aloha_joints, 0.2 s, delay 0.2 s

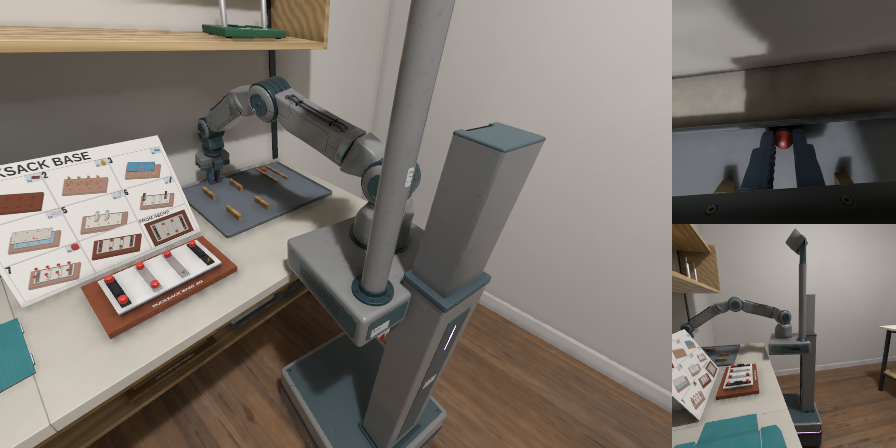R joints -22 67 -9 55 10 46 4, 754 218 22, 21 4 -98, 17 -99 0, 16. Torso joints 553. Base. Camera -375 513 593, 64 -53 -56, -59 -80 8
[-0.386, 1.176, -0.165, 0.965, 0.167, 0.801, 0.063, 0.14, 0.553, 0.000, 0.000, 0.000]

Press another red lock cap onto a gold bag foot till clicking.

[-0.392, 1.126, -0.167, 0.995, 0.163, 0.822, 0.065, 0.00, 0.553, 0.000, 0.000, 0.000]
